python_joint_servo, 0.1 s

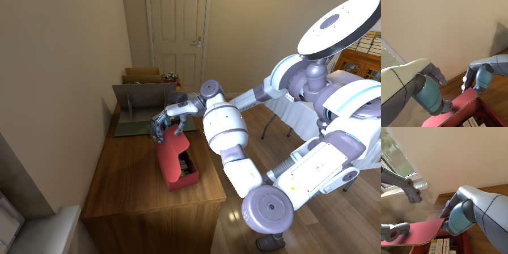R joints 63 31 -22 105 66 -64 48, 772 -62 171, -11 81 -58, 99 9 -5, 0, tips 17 44 153, 30 57 152, 5 69 156. L joints 97 27 -63 119 22 -104 71, 738 -9 254, 29 2 -96, -95 -10 -29, 48, tips 23 -25 153, 30 -94 154, 6 -94 154. Torso joints 401. Base. Camera 752 654 726, -13 -82 -56, -99 13 4
right.servo_j([1.092, 0.542, -0.392, 1.831, 1.159, -1.116, 0.835])
right.gripper.move(0.000)
right.move_thumb(0.017, 0.044, 0.153)
right.move_index(0.030, 0.057, 0.152)
right.move_middle(0.005, 0.069, 0.156)
left.servo_j([1.685, 0.468, -1.092, 2.081, 0.389, -1.813, 1.241])
left.gripper.move(0.048)
left.move_thumb(0.023, -0.025, 0.153)
left.move_index(0.030, -0.094, 0.154)
left.move_middle(0.006, -0.094, 0.154)
torso.move(0.401)
base.move(0.000, 0.000, 0.000)

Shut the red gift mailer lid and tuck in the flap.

right.servo_j([1.101, 0.542, -0.394, 1.827, 1.158, -1.127, 0.847])
right.move_thumb(0.031, 0.078, 0.139)
right.move_index(0.029, 0.050, 0.149)
right.move_middle(0.007, 0.053, 0.148)
left.servo_j([1.654, 0.487, -1.154, 2.123, 0.289, -1.794, 1.276])
left.gripper.move(0.060)
left.move_thumb(0.019, -0.013, 0.154)
